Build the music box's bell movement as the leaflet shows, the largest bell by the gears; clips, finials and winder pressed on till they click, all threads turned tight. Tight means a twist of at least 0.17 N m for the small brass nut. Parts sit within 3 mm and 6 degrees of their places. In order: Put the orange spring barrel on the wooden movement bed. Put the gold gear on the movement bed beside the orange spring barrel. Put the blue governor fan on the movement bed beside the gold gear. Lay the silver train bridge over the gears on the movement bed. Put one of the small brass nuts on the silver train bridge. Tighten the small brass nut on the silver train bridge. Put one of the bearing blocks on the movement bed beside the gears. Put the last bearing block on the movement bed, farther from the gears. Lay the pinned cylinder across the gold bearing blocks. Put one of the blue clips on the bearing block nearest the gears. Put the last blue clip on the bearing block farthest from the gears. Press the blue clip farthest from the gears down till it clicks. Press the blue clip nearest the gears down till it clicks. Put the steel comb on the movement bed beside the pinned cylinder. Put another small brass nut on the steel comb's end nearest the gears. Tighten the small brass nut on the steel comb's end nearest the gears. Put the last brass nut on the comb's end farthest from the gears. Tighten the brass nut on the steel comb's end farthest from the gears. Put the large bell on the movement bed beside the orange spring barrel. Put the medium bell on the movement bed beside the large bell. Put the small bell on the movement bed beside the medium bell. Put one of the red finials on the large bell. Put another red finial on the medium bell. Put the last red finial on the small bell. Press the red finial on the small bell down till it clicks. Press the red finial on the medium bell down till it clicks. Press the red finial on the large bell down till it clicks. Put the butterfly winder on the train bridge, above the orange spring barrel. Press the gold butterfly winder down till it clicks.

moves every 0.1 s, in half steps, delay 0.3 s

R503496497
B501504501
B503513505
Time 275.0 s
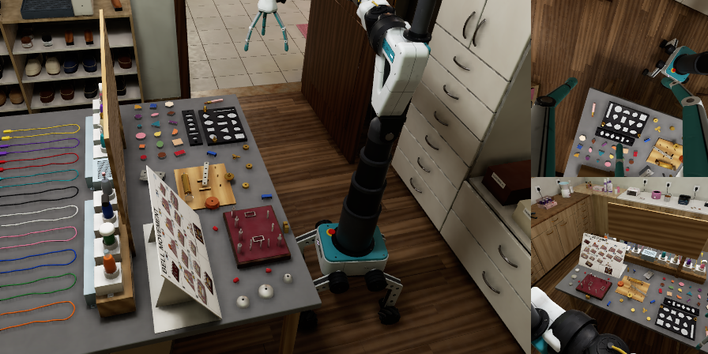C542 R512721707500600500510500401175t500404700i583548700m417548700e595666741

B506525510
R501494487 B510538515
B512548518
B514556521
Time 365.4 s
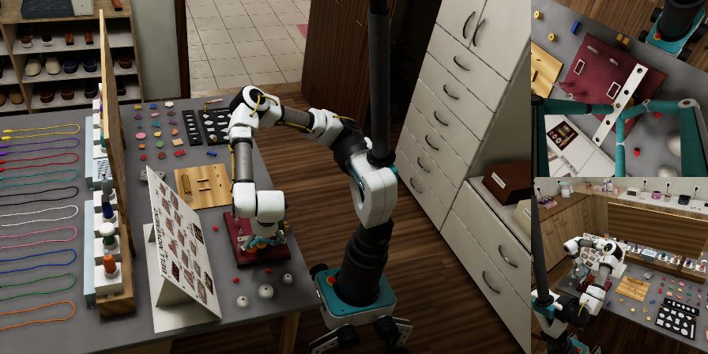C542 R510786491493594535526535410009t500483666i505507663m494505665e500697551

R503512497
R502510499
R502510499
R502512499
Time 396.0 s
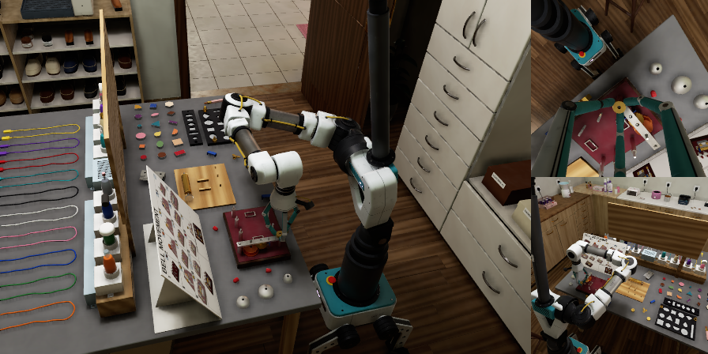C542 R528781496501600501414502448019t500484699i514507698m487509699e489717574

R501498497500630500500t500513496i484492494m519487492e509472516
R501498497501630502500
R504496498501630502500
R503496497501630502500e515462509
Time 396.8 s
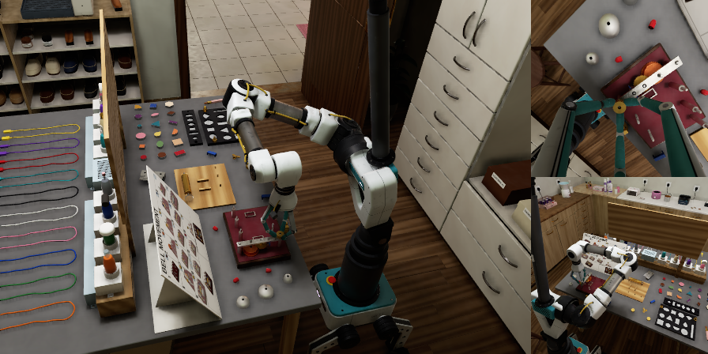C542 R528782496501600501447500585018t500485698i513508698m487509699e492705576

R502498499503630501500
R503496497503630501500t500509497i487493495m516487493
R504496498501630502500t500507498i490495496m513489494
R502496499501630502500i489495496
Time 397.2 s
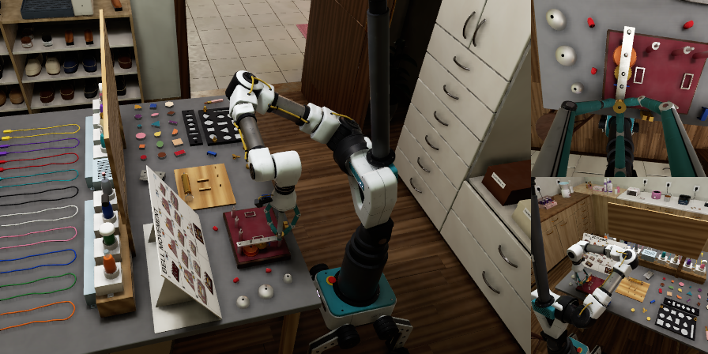C542 R528782496502600500522499597018t500485698i513508699m487509699e495698578

R502496499503630501500t500509497i486494495m514488493e529452503
R502498499503630501500t500511496i484493494m516487492
R502498499503630501500t500508498i488495496m512489495
R502498499501630502500
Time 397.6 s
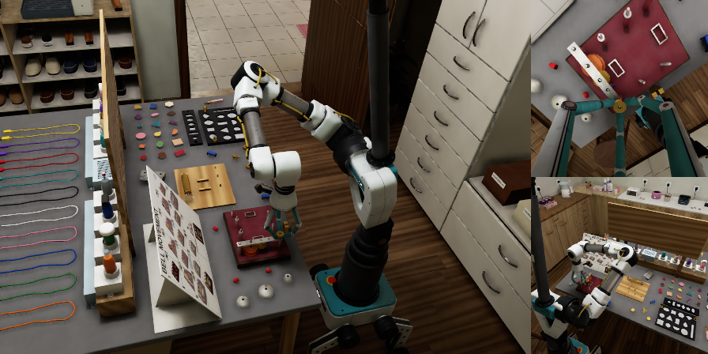C542 R528781496501600500584499554019t500484699i514508699m487509699e500689578

R502496499501630502500
R504496498501630502500e543448495
R504496498503624501500m512490494
R502496499502588499500t500510497i487494496m514489494
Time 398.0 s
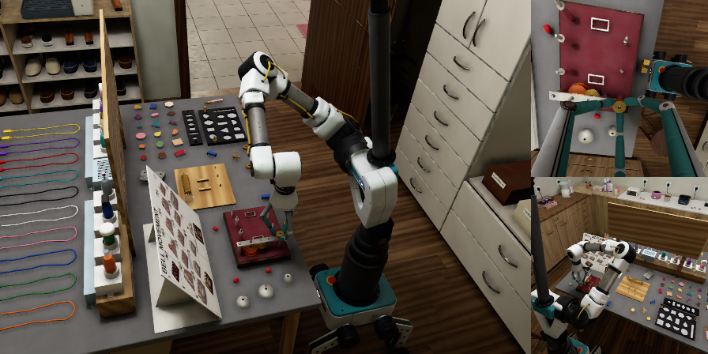C542 R528782496501600501598499479019t500484699i514508699m487509699e506680577

R502498499500546500500t500509497i489496496m513490494
R502498499
hold
hold
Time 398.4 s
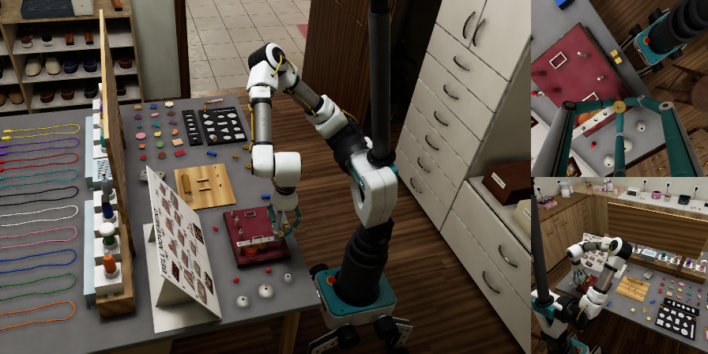C542 R528781496501600501564500423019t500484699i514507699m487508699e513672575

R502496499500498500500t500506498i492497497m510492496
R502496499500496500500t500502499i497499499m503497499
R502496499500494500500t500499500i501500500m499500500
R504498498500492500500t500499500i501501500m499501500
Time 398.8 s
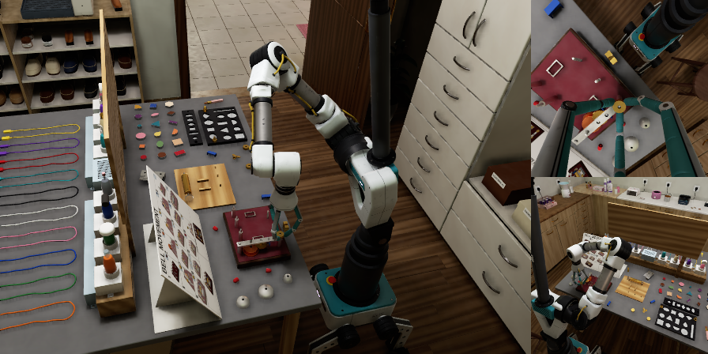C542 R528782496501600501555500416019t500484699i514508699m487508699e514671575

Rt500498500i501501500m499501500
R504500498499490503500t500498500i502501500m498501500
R502500499499456503500t500497500i502501500
R503500501498414501500t500498500i502501500m497501500
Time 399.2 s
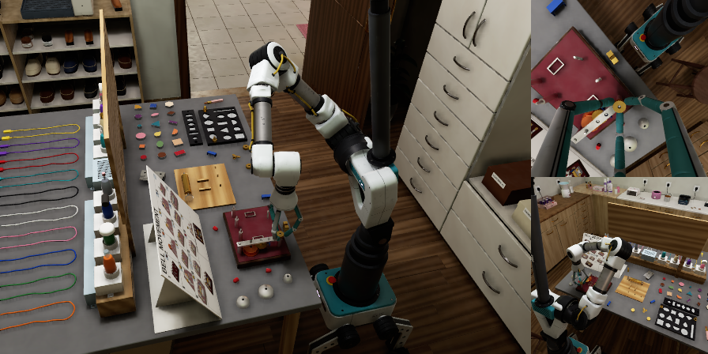C542 R528781496501600500558500418022t500482699i515508699m485509699e513672576

R500500500500384500500i502501500
R500498500497372499500t500499500m498501500e456556514
R502498499498370501500i501501500
R504498498498370501500m499500500
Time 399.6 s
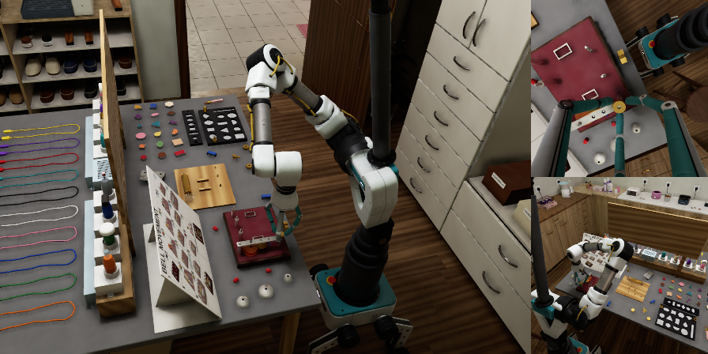C542 R528782496500600500580499440028t500479699i517510699m483510699e511674576

R501498497500368500500
R501498497500368500500
R501498497499368498500e467554505
R502498499497370499500
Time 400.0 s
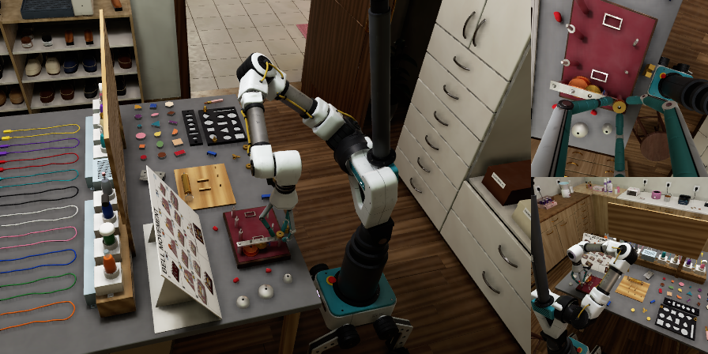C542 R528782496501600499599499514030t500478699i519511699m481511699e504683579

R501498497498370501500
R503498497498368501500
R503498497500368500500e477548492
R504500498500368500500
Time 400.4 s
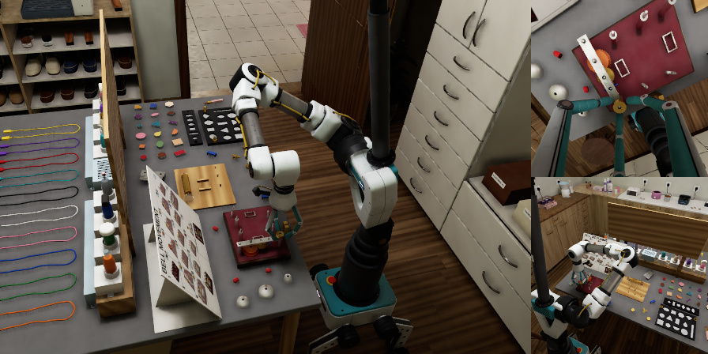C542 R528782496502600499560499580030t500478699i519511699m481511699e498693579

R504500498500368500500e482540494
R504498498497368499500
R504498498499370498500
R503498497499370498500e485540496
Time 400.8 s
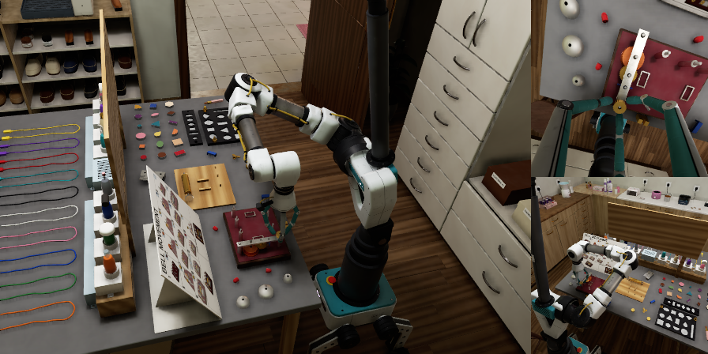C542 R528782496502600501495500600030t500478699i519511699m481511699e494701577

R503498497500370500500
R504498498498368501500
R504498498497368499500e490536496
R502500499499368498500
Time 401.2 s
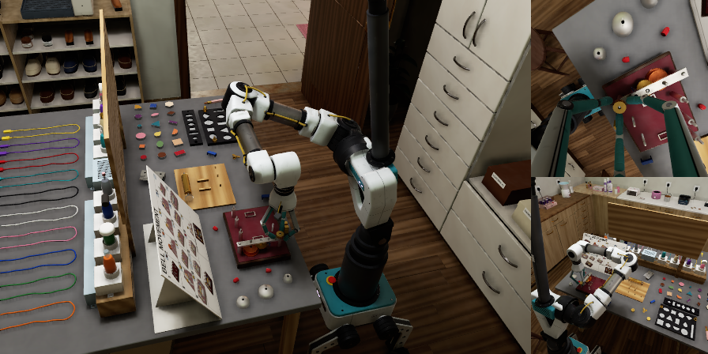C542 R528782496503600502420501559030t500478699i519511699m481511699e491708576

R502498499500368500500
R504498498498368501500e492534497
R504498500498368501500
R504498500499370498500
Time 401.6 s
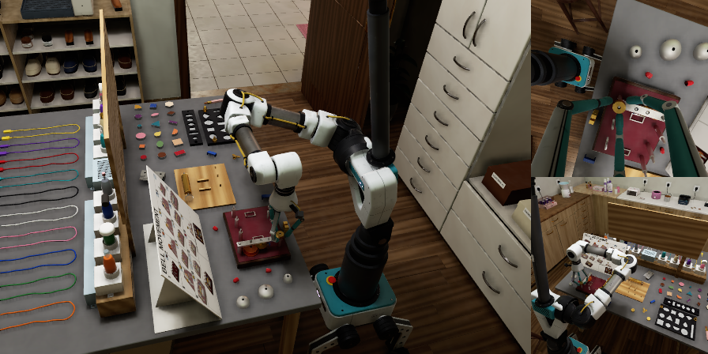C542 R528782496501600502401502485030t500478699i519511699m481511699e489713574

R504500500499370498500e493532499
R502500499500376500500
R502498499500412500500
R504496498500454500500
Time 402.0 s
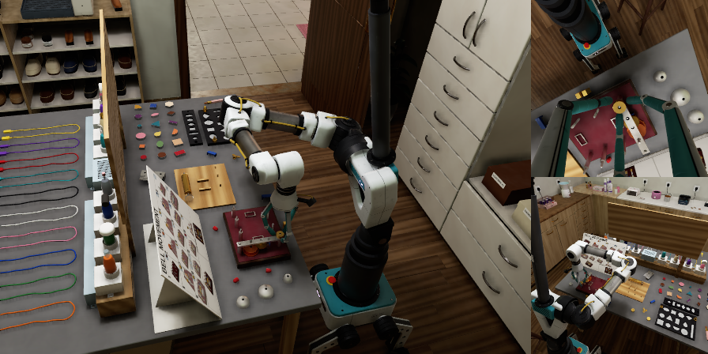C542 R528782496500600501441501419030t500478699i519511699m481511699e488719573

hold
hold
hold
Rt500502500i498499500m502499500
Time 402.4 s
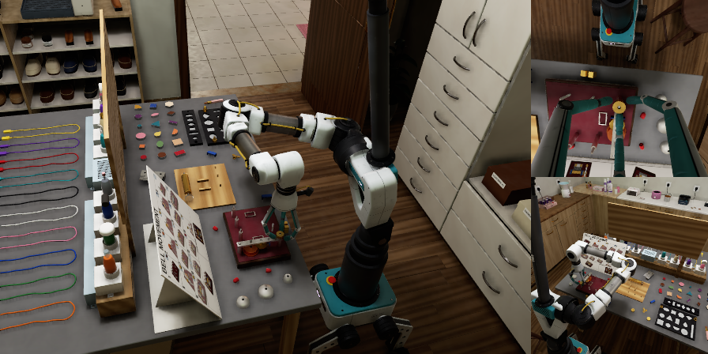C542 R528782496500600501484501401030t500478699i519511699m481511699e487723572

R502500499500504500500t500504500i496498500m504498500
R502500499500506500500
R502498499501510502500t500504500i497498500m504498500
R502498499501514502500t500500501i499500500m502499499
R504498498501522502500t500504499i494497498m507496498
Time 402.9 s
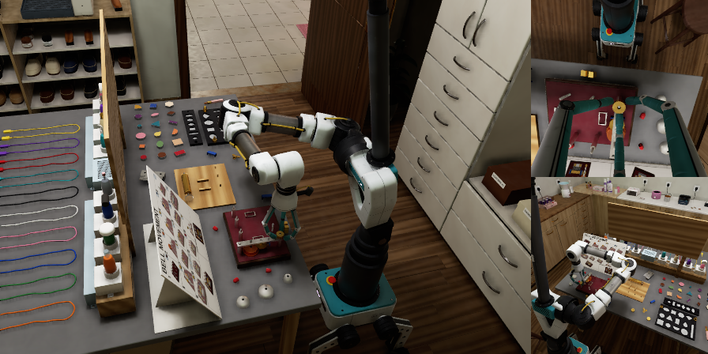C542 R528782496500600501485501401025t500481699i516509699m484510699e487723572

R504498498500554500500t500505498i492496497m508494497
R504498498500590500500e503482512
R501498497498616501500t500506498i492496497m510493496
R501498497499626503500t500507498i490495497m512492496
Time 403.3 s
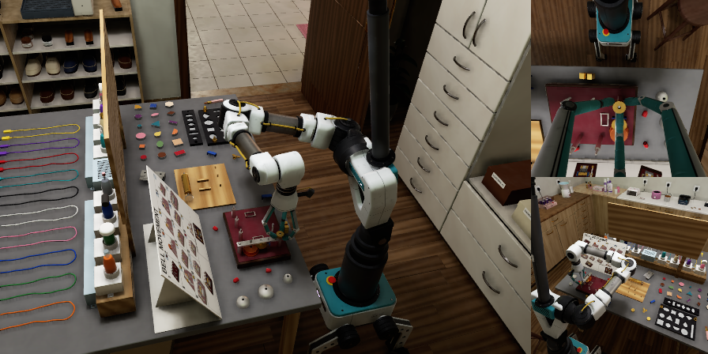C542 R528782496500600501475501403021t500483699i514508699m485509699e488722572

R504498498501630502500t500508497i489495496m512491495e507472510
R504498498501630502500
R504496498500630500500
R501496497498630501500t500507498i488496496e508472514
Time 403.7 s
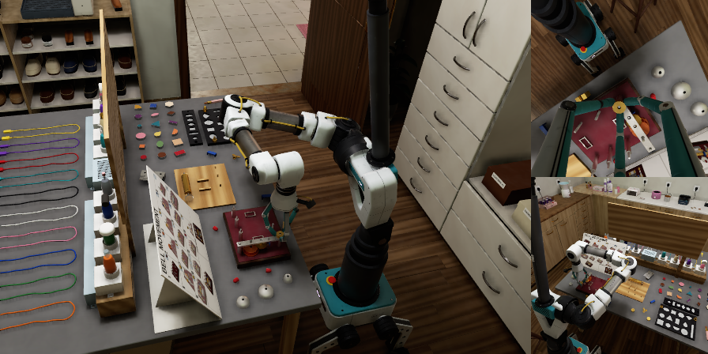C542 R528782496500600501420500440019t500484699i514507698m487509699e488718573

R501496497500630500500t500507498i487495496m512490495
R501496497501630502500i488496496m511490495e511464511
R504498498501630502500
R502496499499630503500
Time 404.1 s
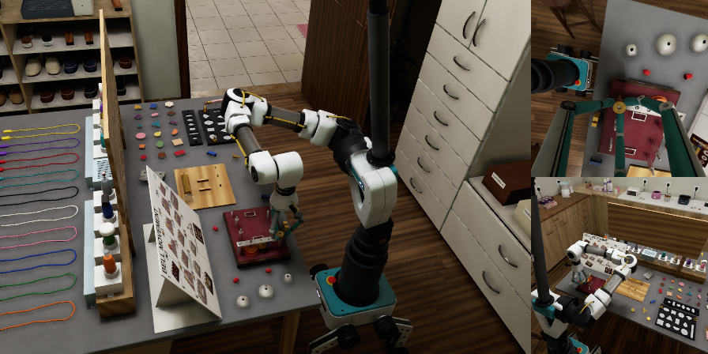C542 R528782496500600501401500514019t500484698i513507698m487509699e490713574

R504496498499630503500e514464512
R502496499501630502500
R504496498501630502500
R502496499500630500500
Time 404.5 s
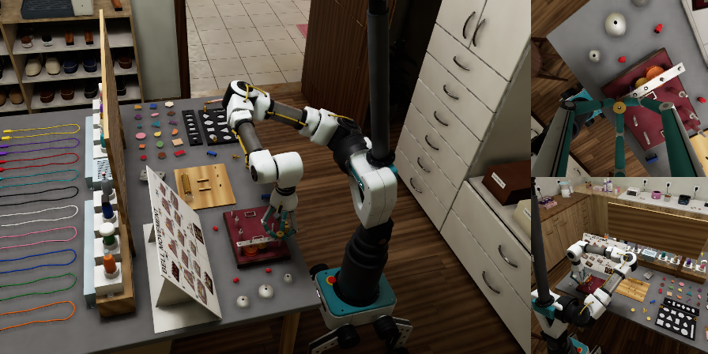C542 R528782496500600501432499573019t500484698i513508698m486509699e492707576

R502496499498630501500e522460510
R502496499499630503500
R504496498501630502500t500506498
R503496497501630502500e524454505
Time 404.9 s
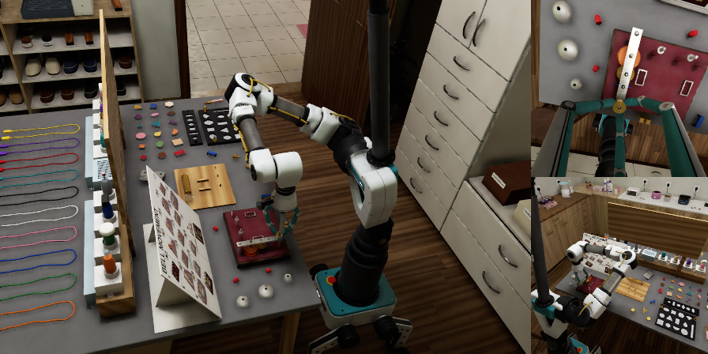C542 R528782496501600501512499599019t500484698i513508698m486509699e494700577

R501496497501630502500
R504496498501630502500
R504498498501630502500t500508498i486495495m514490494
R502496499500630500500t500510497i484494494m515489493e531456502
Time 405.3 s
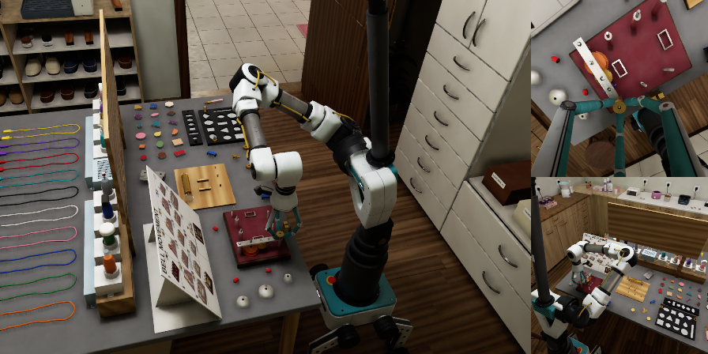C542 R528782496500600501578499562019t500484698i513508698m486509699e498692577

R502496499499630503500t500507498i488496496m511491495
R502496499499630503500
R504496498501630502500
R504496498500622500500e541452494
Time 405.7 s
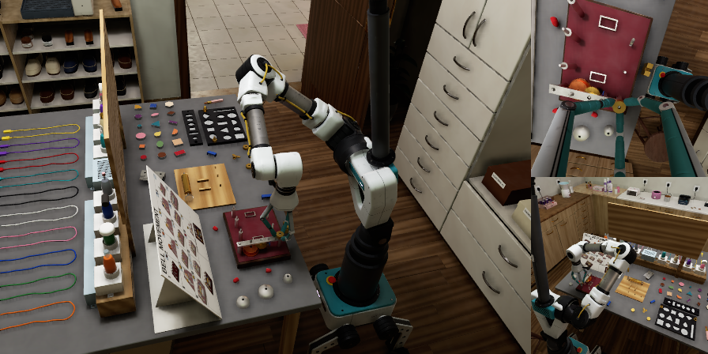C542 R528782496500600501599500489019t500484698i513508698m487509699e503684577

R501496497500586500500
hold
R502496499500516500500
hold
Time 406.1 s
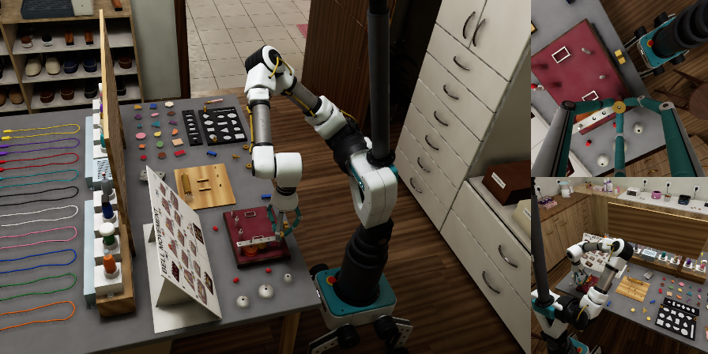C542 R528782496500600501565501424019t500484698i513508698m487509699e511675576

hold
hold
R502496499500498500500t500503499i494498498m506495498
R502496499500496500500t500499500i500499500m500499500
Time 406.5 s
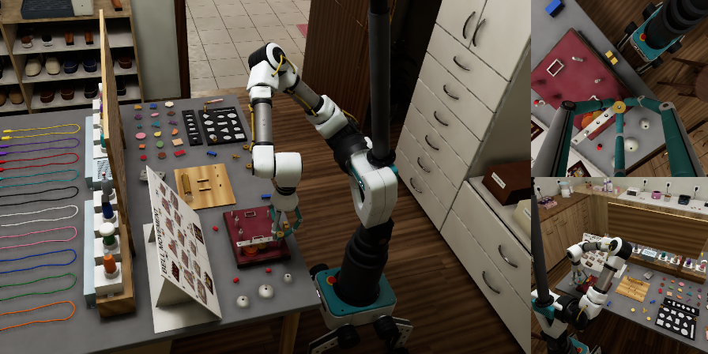C542 R528782496500600501555501417019t500484698i513508698m486508699e513672575

R502496499500494500500i501501500m499500500
R502496499500492500500t500499500i501501500m499501500
R502498499t500498500i501501500m498501500
R502500499498488501500i501501500
R502500499498454501500t500499500
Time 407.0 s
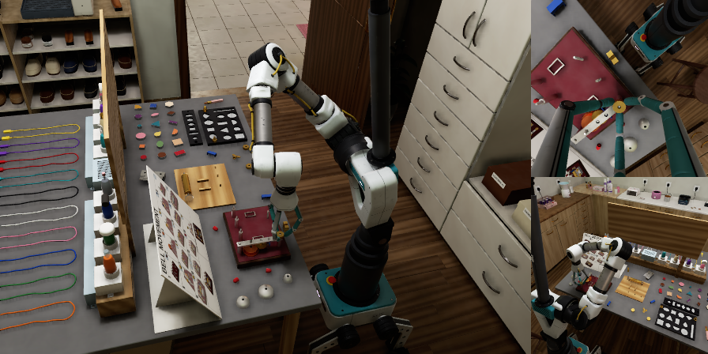C542 R528782496500600501557500418022t500482699i515508699m485509699e513673575

R502500499498414501500i501501500
R502498499500384500500t500499500i502501500m499501500
R502498499500372500500m498501500
R502498499500370500500t500498501i502501500
